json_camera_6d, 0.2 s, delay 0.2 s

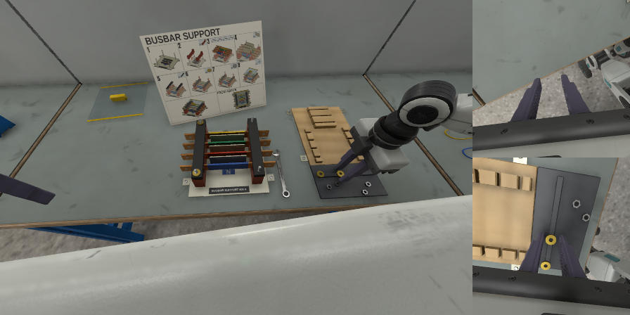R 324 46 500, 0 53 85, 5 85 -53, 30. L -420 76 340, 0 53 85, 97 22 -13, 41. Base. Camera 469, 0 -53 -85
{"right": {"position": [0.324, 0.046, 0.500], "rotation": [0.999, -0.044, 0.026, 0.051, 0.846, -0.530], "gripper": 0.030}, "left": {"position": [-0.420, 0.076, 0.340], "rotation": [0.255, -0.819, 0.514, 0.967, 0.218, -0.133], "gripper": 0.041}, "base": [0.000, 0.000, 0.000]}

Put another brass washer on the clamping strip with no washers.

{"right": {"position": [0.323, 0.046, 0.500], "rotation": [0.999, -0.044, 0.026, 0.051, 0.847, -0.529], "gripper": 0.000}, "left": {"position": [-0.420, 0.076, 0.340], "rotation": [0.255, -0.818, 0.515, 0.967, 0.218, -0.132], "gripper": 0.041}, "base": [0.000, 0.000, 0.000]}
